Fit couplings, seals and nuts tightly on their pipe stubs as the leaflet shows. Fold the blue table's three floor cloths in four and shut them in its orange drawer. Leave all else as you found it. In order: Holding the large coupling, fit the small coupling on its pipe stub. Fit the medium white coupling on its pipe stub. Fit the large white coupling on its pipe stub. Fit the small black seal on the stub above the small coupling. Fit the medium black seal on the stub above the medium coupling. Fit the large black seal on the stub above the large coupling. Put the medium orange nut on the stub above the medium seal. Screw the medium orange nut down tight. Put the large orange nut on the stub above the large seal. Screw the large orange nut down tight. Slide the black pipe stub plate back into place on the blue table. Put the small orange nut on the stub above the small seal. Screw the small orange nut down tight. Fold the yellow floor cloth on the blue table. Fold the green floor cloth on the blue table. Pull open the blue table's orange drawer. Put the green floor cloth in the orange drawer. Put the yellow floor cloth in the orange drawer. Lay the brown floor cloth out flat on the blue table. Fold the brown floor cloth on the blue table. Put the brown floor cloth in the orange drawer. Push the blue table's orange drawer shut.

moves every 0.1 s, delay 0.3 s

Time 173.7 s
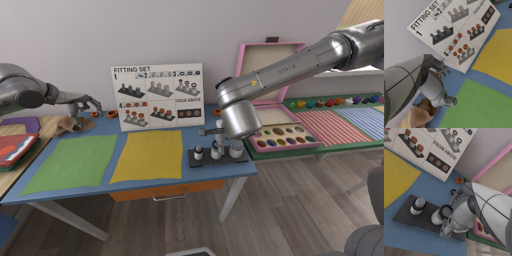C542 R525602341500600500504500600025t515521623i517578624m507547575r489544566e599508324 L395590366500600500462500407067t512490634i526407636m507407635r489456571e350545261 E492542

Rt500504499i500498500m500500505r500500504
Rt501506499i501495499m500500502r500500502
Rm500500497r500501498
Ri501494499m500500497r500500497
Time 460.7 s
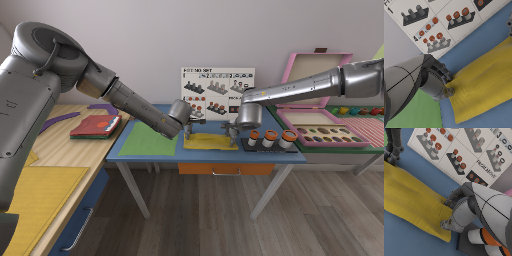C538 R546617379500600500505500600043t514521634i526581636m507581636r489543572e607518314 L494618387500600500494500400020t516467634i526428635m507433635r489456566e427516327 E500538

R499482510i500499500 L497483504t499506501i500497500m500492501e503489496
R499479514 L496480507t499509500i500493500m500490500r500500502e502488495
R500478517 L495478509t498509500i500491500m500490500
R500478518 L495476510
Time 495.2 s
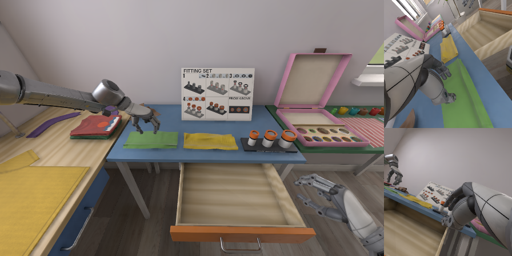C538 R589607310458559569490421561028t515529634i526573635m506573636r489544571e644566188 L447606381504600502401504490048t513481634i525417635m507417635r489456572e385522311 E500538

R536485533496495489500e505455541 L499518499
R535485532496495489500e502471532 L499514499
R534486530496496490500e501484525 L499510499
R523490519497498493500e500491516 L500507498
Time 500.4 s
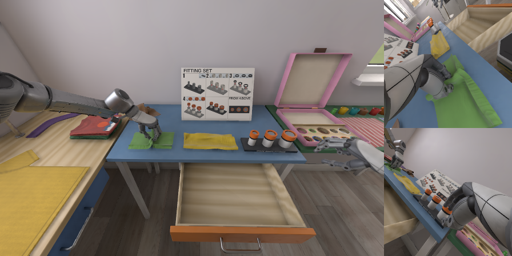C538 R617596335468577556462436566028t515529634i526573635m506573636r489544571e652533217 L449618382500600500400500500003t518457632i525438634m507438633r489453560e390530317 E500538

Lt499497500
Lt500496500i499503500
Lt500496499m500502500
Lt500495498i500504499m500503499
Lt500495498i500504499
L499501499t500495498
L498497499t500494498
L498493499t500494498
L499490499t500494499
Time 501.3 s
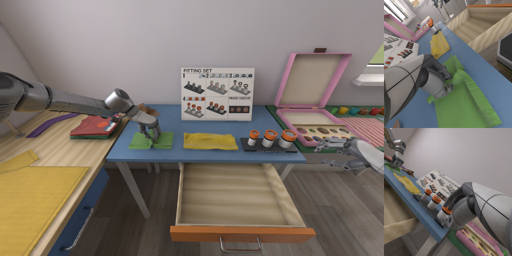C538 R617597335468577556462436566028t515529634i526573635m506573636r489544571e652533218 L449618383500600500400500500001t517457632i525440634m507439634r489453560e390530317 E500538

L500489499t500494499
L500489499t500494498m499503499
L499487499t500494498i499504499
L499482499t500494498i499505499
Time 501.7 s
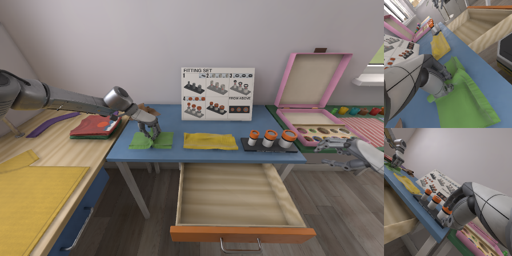C538 R617596335468577556462436566028t515529634i526573635m506573636r489544571e652532217 L449616382500600500400500500001t517457633i525439635m507439634r489453560e389528317 E500538

L499476499t500494498
L499472499t500493497m500503499
L499471499t500493497m500504499
L499471499t500493498
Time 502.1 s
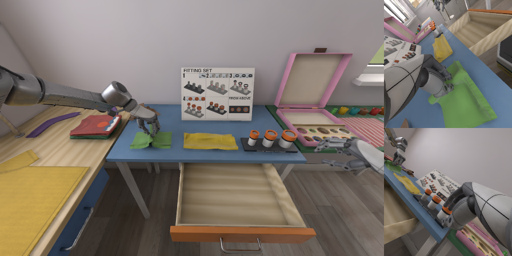C538 R617596335468577556462436566028t515529634i526573635m506573636r489544571e652532217 L449610382500600500400500500001t517457633i525440635m506440634r489453560e389525316 E500538

L499472499t500493498
L500472499t500492498e499492496
L501473497t500492497i499505498
L503475494500501500500t500492497
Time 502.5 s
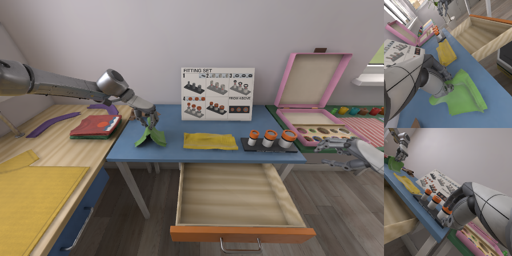C538 R617596335468577556462436566028t515529634i526573635m506573636r489544571e652533217 L449598382500600500400500500001t517457633i525440635m506441634r489453560e389519313 E500538

L505477490t500492497
L507479488t500492498
L507481487t500492498
L504488492t500492497
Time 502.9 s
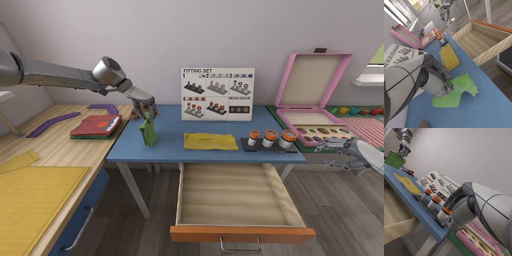C538 R617597335468577556462436566028t515529634i526573635m506573636r489544571e652533217 L450587381500600500400500500001t517457633i525440635m506441634r489453560e388514311 E500538

L501495496t500492497m500504499
Lt500492497
Lt500492497
Lt500492497
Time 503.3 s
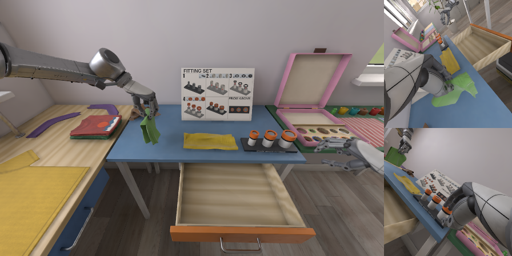C538 R617597335468577556462436566028t515529634i526573635m506573636r489544571e652533218 L452581377500600500400500500001t517457633i525440635m506441634r489453560e387509308 E500538

Lt500492497
L498500499t500491497
Lt500491497
Lt500491497
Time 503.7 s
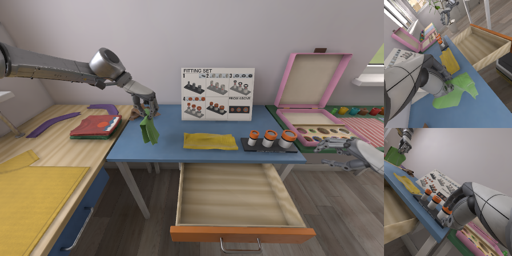C538 R617597335468577556462436566028t515529634i526573635m506573636r489544571e652533217 L453581377500600500400500500000t517457633i525440635m506441634r489453560e387509308 E500538

Lt500491497
Lt500491497
Lt500491497
Lt500491497
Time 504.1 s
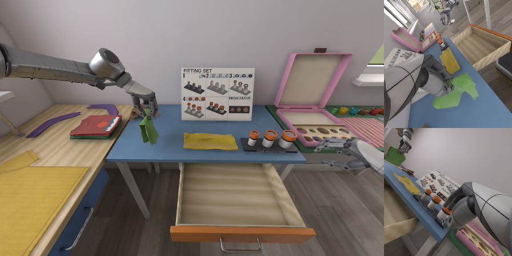C538 R617597335468577556462436566028t515529634i526573635m506573636r489544571e652533217 L452581377500600500400500500000t517457633i525440635m506441634r489453560e387509308 E500538

Lt500491497
Lt500491497
Lt500491497
Lt500491497
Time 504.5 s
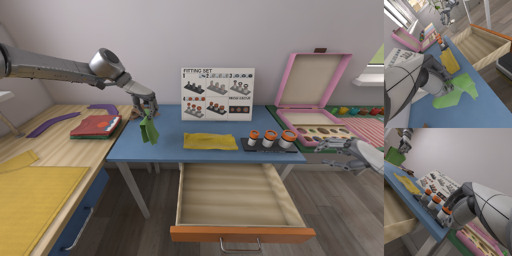C538 R617597335468577556462436566028t515529634i526573635m506573636r489544571e652533217 L452581377500600500400500500000t517457633i525440635m506441634r489453560e387509308 E500538

Lt500491497
Lt500491497
Lt500491497
Lt500491497
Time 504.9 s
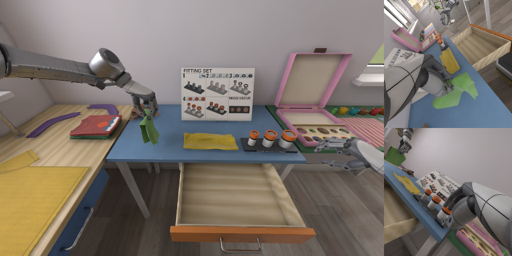C538 R617597335468577556462436566028t515529634i526573635m506573636r489544571e652533217 L452581377500600500400500500000t517457633i525440635m506441634r489453560e387509308 E500538

L509499490t500491497
L522500478t500491497
L531500470t500491497
L533500468t500492497
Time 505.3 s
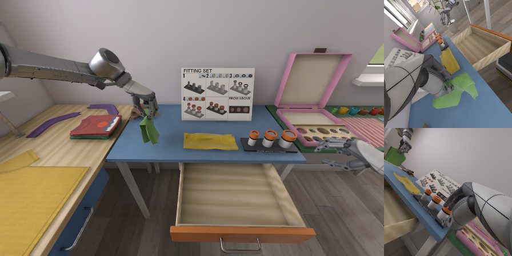C538 R617597335468577556462436566028t515529634i526573635m506573636r489544571e652533217 L452581377500600500400500500000t517457633i525440635m506441634r489453560e387509308 E500538

L533501469t500492497
L532502469t500491497
L531503469500500500500t500491497
L530505469500500501500t500491497
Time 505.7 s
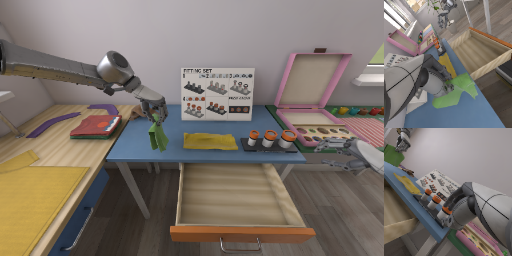C538 R617597335468577556462436566028t515529634i526573635m506573636r489544571e652533217 L465582365499600500400499500000t517457633i525440635m506441634r489453560e388506306 E500538

L529506470500500503500t500491497
L527508471500500505500t500491497
L526510472500500506500t500491497
L526511472500500506500t500491497
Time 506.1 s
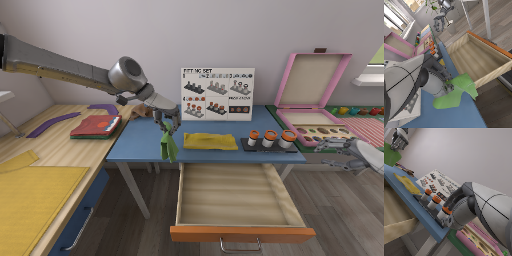C538 R617597335468577556462436566028t515529634i526573635m506573636r489544571e652533218 L479584353498600500400498500000t517457633i525440635m506441634r489453560e392501306 E500538

L525512473500500506500t500491497
L523514475500500506500t500491497
L518517480500500506500t500491497
L512520486500500506500t500491497
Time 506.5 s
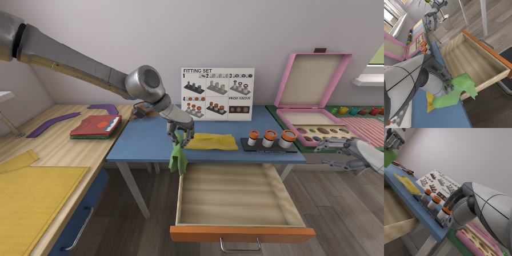C538 R617597335468577556462436566028t515529634i526573635m506573636r489544571e652533218 L490588341489599500401489500000t517457633i525440635m506441634r489453560e403494308 E500538

L508523492500500506500t500491497
L504525496500500506500t500491497
L503526499501500506500t500491497
L502527499501500506500t500491497
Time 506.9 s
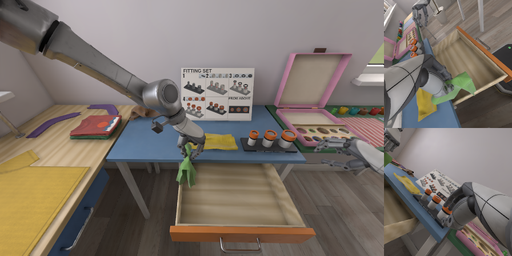C538 R617597335468577556462436566028t515529634i526573635m506573636r489544571e651533218 L496596334479598500402479500000t517457633i525440635m506441634r489453560e417489311 E500538

L502527499500500506500t500491497
L501527499500500506500t500491497
L501519499t500491497
L500508499t500491497
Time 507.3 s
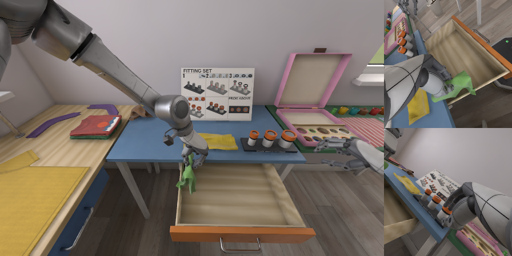C538 R617597335468577556462436566028t515529634i526573635m506573636r489544571e651533218 L498608334470596500404470500000t517457633i525440635m506441634r489453560e429491315 E500538

Lt500491497
Lt500491497
Lt500491497
Lt500491497
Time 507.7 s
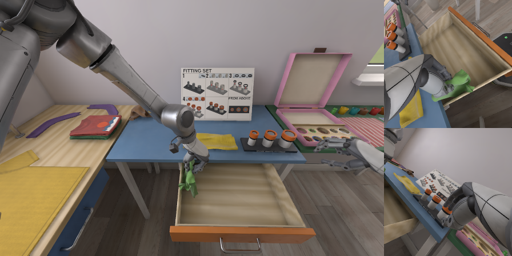C538 R617597335468577556462436566028t515529634i526573635m506573636r489544571e651532217 L498614334466594500406466500000t517457633i525440635m506441634r489453560e437494318 E500538

Lt500491497
Lt500491497
Lt500491497
L499500499500500501500t500491497
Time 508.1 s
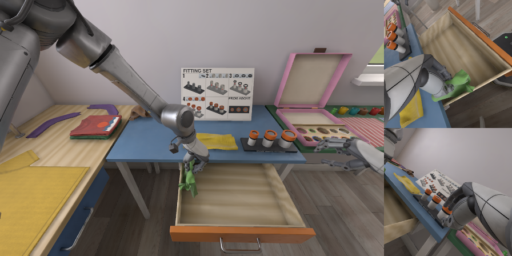C538 R617597335468577556462436566028t515529634i526573635m506573636r489544571e651533217 L498614334466594500406466500000t517457633i525440635m506441634r489453560e437494318 E500538

L500499499t500491497
L505498499t500491497
L510497500t500491497
L513498500t500491497
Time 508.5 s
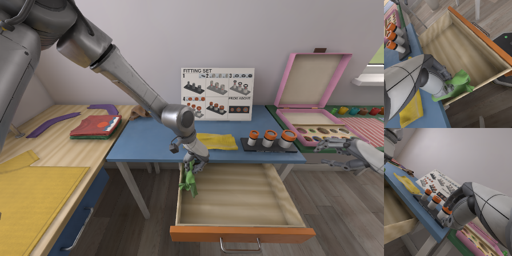C538 R617597335468577556462436566028t515529634i526573635m506573636r489544571e651533218 L498615334466594500406466500000t517457633i525440635m506441634r489453560e437494318 E500538

L514498500t500491497
L514500500t500491497
L513502500501500501500t500491497
L513504500501500503500t500491497
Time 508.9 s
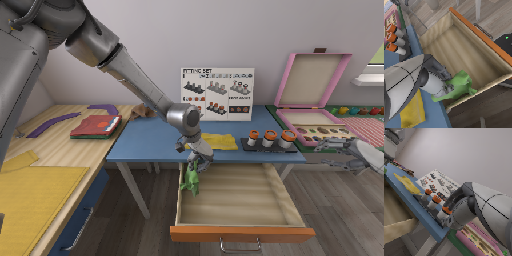C538 R617597335468577556462436566028t515529634i526573635m506573636r489544571e651533218 L502614334465594500406465500000t517457633i525440635m506441634r489453560e441494318 E500538

L514505500500500503500t500491497
L515506500500500503500t500491497
L513506500500500503500t500491497
Lt500491497
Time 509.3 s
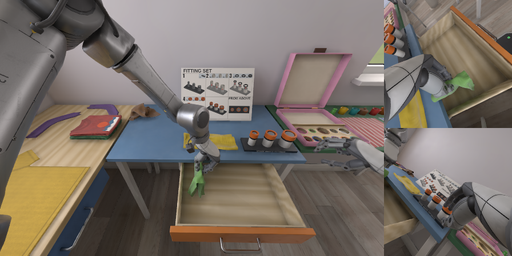C538 R617597335468577556462436566028t515529634i526573635m506573636r489544571e651533218 L508615335463593500407463500000t517457633i525440635m506441634r489453560e448494318 E500538

L502500499t500491497
L499499499t500491497
Lt500491497
Lt500491497
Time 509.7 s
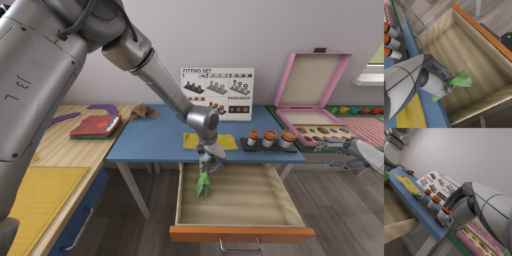C538 R617597335468577556462436566028t515529634i526573635m506573636r489544571e651532217 L512617335459591500409459500000t517458633i525440635m506442634r489453560e456496318 E500538

Lt500491497
Lt500491497
Lt500491497
Lt500491497
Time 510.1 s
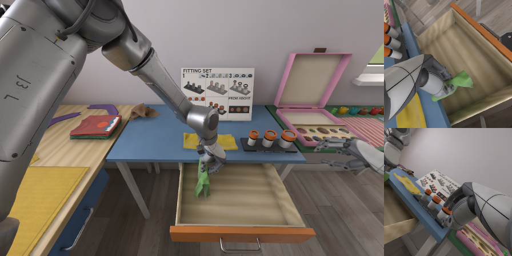C538 R617597335468577556462436566028t515529634i526573635m506573636r489544571e651532218 L513617335460592500408460500000t517458633i525440635m506442634r489453560e456496318 E500538

Lt500491497
Lt500491497
Lt500491497
Lt500491497
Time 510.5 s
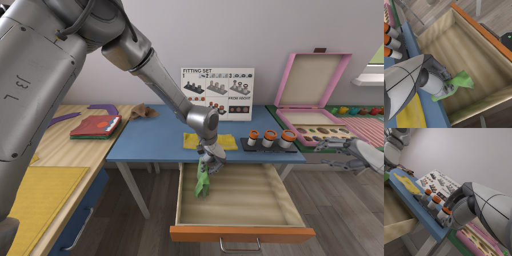C538 R617597335468577556462436566028t515529634i526573635m506573636r489544571e651533217 L513617335460592500408460500000t517458633i525440635m506442634r489453560e456496318 E500538

Lt500491497
Lt500491497
Lt500491497
Lt500491497
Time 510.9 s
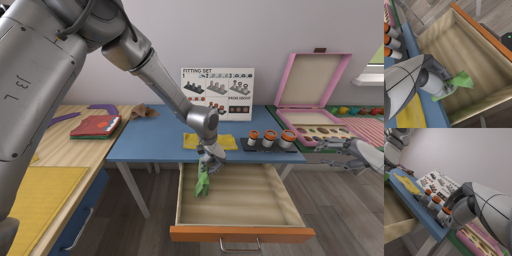C538 R617597335468577556462436566028t515529634i526573635m506573636r489544571e651532218 L513617335460592500408460500000t517458633i525440635m506442634r489453560e456496318 E500538

Lt500491497
Lt500491497
Lt500491497
Lt500491497
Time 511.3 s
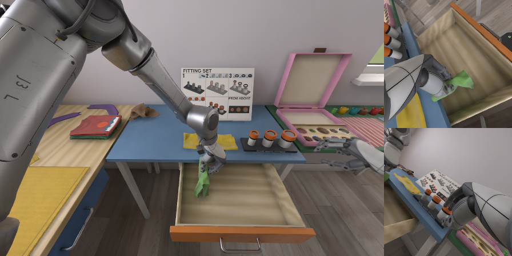C538 R617597335468577556462436566028t515529634i526573635m506573636r489544571e651532218 L513617335460592500408460500000t517458633i525440635m506442634r489453560e456496318 E500538

Lt500491497
L501500499500500501500t500491497
L507503499t500491497
L513507499500500502500t500491497
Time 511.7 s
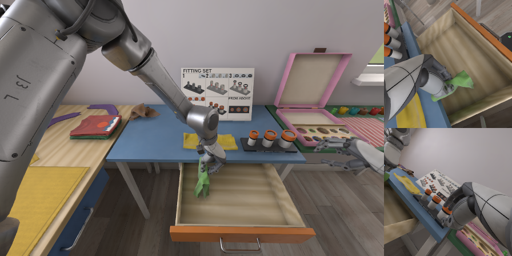C538 R617597335468577556462436566028t515529634i526573635m506573636r489544571e651532218 L513617335460592500408460500000t517458633i525440635m506442634r489453560e456496318 E500538

L515508499500500502500t500491497
L515508500501500502500t500491497
L515510499t500491497
L515512499t500491497
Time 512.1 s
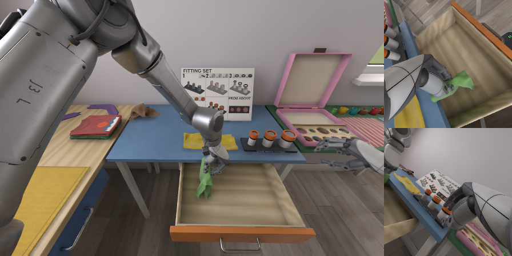C538 R617597335468577556462436566028t515529634i526573635m506573636r489544571e651532218 L516619335458591500409458500000t517457633i525440635m506442634r489453560e460497318 E500538

L515513500t500491497
L515514500t500491497
L515514500t500491497
L514514500t500491497
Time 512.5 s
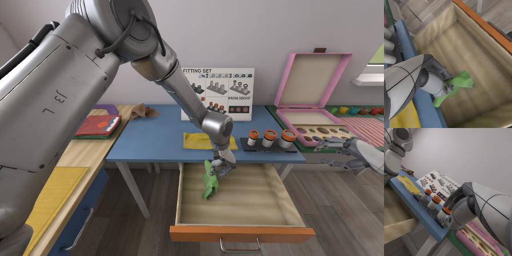C538 R617597335468577556462436566028t515529634i526573635m506573636r489544571e651532218 L523624335456590500410456500000t517458633i525440635m506442634r489453560e468501318 E500538

L513514500t500491497
L512515500t500491497
L511515500t500491497
L510514500t500491497
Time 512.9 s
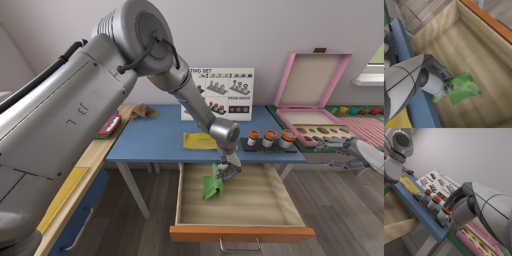C538 R617597335468577556462436566028t515529634i526573635m506573636r489544571e651532218 L529630335456590500410456500000t517458633i525440635m506442634r489453560e474508319 E500538

L510515500t500491497e509521504
L510515501t500491497e505523506
L510515501500501500500t500491497e504524506
L509512500t500491497e504522505
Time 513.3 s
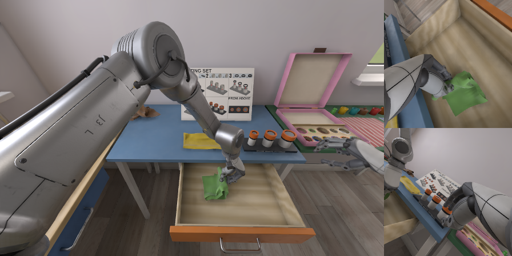C538 R617597335468577556462436566028t515529634i526573635m506573636r489544571e651532217 L534637336456590500410456500000t517458633i525440635m506442634r489453560e479514320 E500538

L505507499t500491497
L501501499t500491497
Lt500491497
Lt500491497
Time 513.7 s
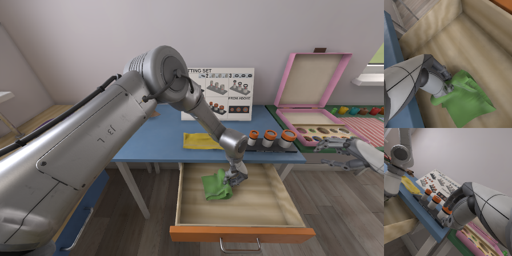C538 R617597335468577556462436566028t515529634i526573635m506573636r489544571e651532217 L538643336456590500410456501000t517458633i525440635m506442634r489453560e481523322 E500538

Lt500491497
Lt500491497
Lt500491497
Lt500491497
Lt500491497
Lt500491497
Lt500491497
Lt500491497
Lt500491497
Lt500491497
Lt500491497
Lt500491497
Lt500491497
Lt500491497
Lt500491497
Lt500491497e493510506
Lt500491497e485517511
Lt500491497e481521513
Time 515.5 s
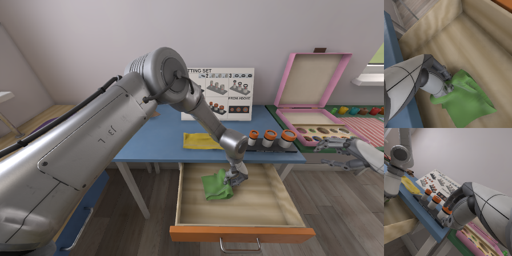C538 R617597335468577556462436566028t515529634i526573635m506573636r489544571e651532217 L538643336456590500410456500000t517458633i525440635m506442634r489453560e481524322 E500538

Lt500491497e481522512
Lt500491497e480526512
Lt500491497e479528511
Lt500491497e480532510
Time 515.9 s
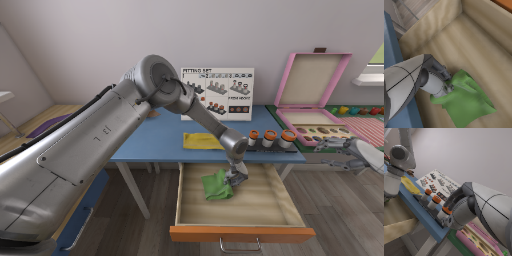C538 R617597335468577556462436566028t515529634i526573635m506573636r489544571e651532217 L538643336456590500410456500000t517458633i525440635m506442634r489453560e476528326 E500538

Lt500491497e482533508
L501498499t500491497e485532506
L506495498t500491497e496520502
L510492498t500491497
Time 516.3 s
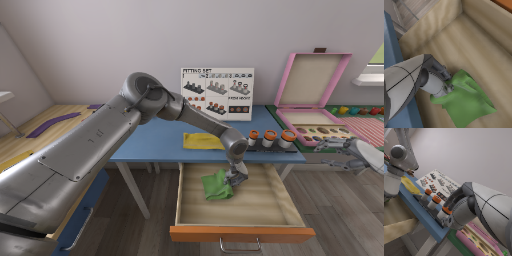C538 R617597335468577556462436566028t515529634i526573635m506573636r489544571e651532217 L538643336456590500410456500000t517458633i525440635m506442634r489453560e467539330 E500538

L513491497t500491497
L513491497t500491497
L513491498t500491497
L514493498t500491497
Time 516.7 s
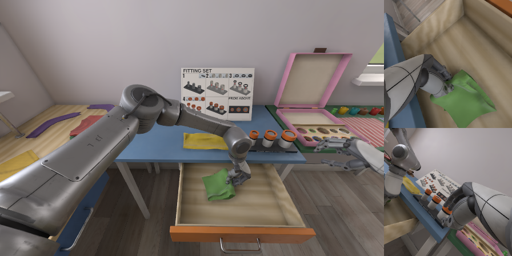C538 R617597335468577556462436566028t515529634i526573635m506573636r489544571e651532217 L542641336456590500410456500000t517458633i525440635m506442634r489453560e464547332 E500538

L515496498t500491497
L517498498t500491497
L517499498t500491497
L517500499t500491497
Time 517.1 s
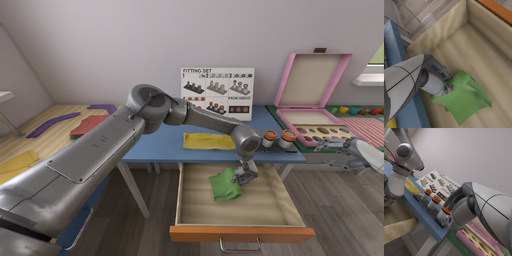C538 R617597335468577556462436566028t515529634i526573635m506573636r489544571e651532217 L548638335456590500410456500000t517458633i525440635m506442634r489453560e469546330 E500538

L517501499t500491497
L517502499t500491497
L515503500501500498500t500491497
L513504501501500497500t500491497
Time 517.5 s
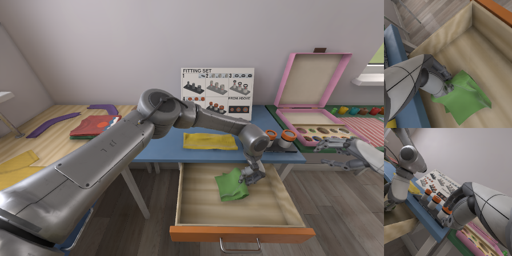C538 R617597335468577556462436566028t515529634i526573635m506573636r489544571e651532217 L555638335456590500410456501000t517458633i525440635m506442634r489453560e476548328 E500538

L512504500500500496500t500491497
L512504501500500496500t500491497
L512505501501500496500t500491497
L510505500501500497500t500491497
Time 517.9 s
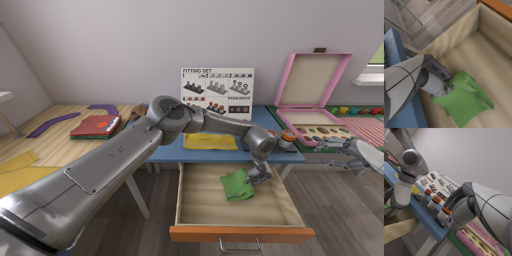C538 R617597335468577556462436566028t515529634i526573635m506573636r489544571e651532217 L562640336458591500409458500000t517458633i525440635m506442634r489453560e481552326 E500538

L505503500t500491497
L501500499500500499500t500491497
Lt500491497
Lt500491497
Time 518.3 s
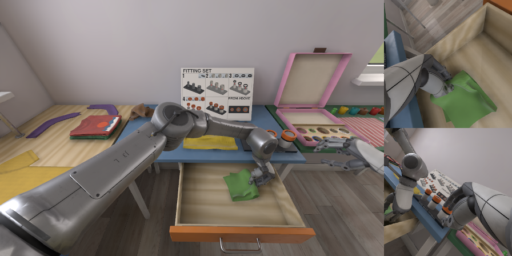C538 R616597335468577556462436566028t515529634i526573635m506573636r489544571e651532217 L566643336462592500408462500000t517458633i525440635m506442634r489453560e484555324 E500538

Lt500491497
Lt500491497
Lt500491497
Lt500491497
Lt500491497
Lt500491497
L499496499500500498500t500491497
L498488498500500495500t500491497
L496480497500500493500t500491497
L496477498500500491500t500491497
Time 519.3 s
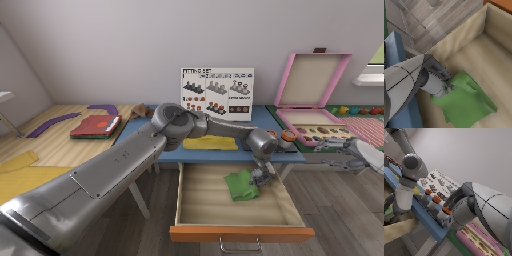C538 R616597335468577556462436566028t515529634i526573635m506573636r489544571e651532217 L567643336462593500407462500000t517458633i525440635m506442634r489453560e484556324 E500538

L496477497500500491500t500491497
L497477497500500491500t500491497
L498477497499500491500t500491497
L499477498499500489500t500491497
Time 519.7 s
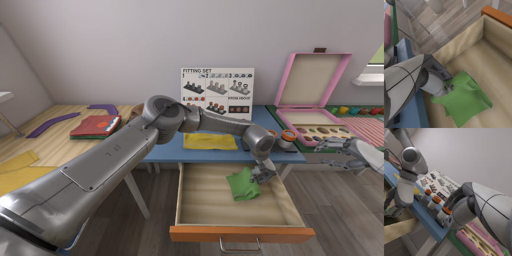C538 R616597335468577556462436566028t515529634i526573635m506573636r489544571e651532217 L566636336471596501404471500000t517457633i525440635m506442634r489453560e477551327 E500538

L500478497500500488500t500491497
L502479497500500487500t500491497
L504479497499500486500t500491497
L504479497499500486500t500491497
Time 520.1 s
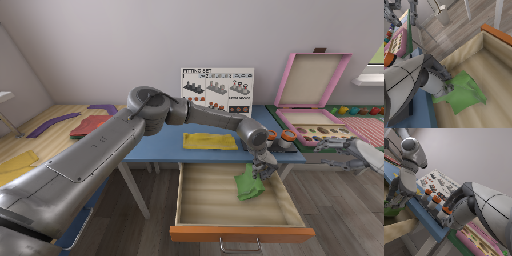C538 R617597335468577556462436566028t515529634i526573635m506573636r489544571e651533217 L566627335485599500401485500000t517457633i525440635m506441635r489453560e468547331 E500538

L504479498500500486500t500491497
L504479497500500486500t500491497
L503482497500500487500t500492497
L501489498t500492497
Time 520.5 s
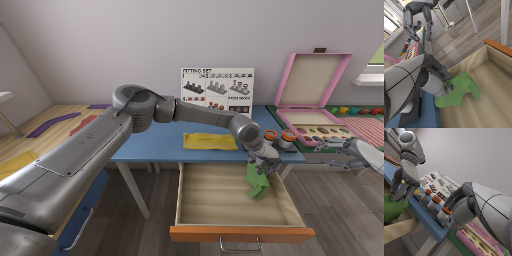C538 R617597335468577556462436566028t515529634i526573635m506573636r489544571e651533217 L569618334504600500400504500000t517457633i525440635m506441635r489453560e459547333 E500538

L500496499t500492497
Lt500492497
Lt500492497
Lt500492497
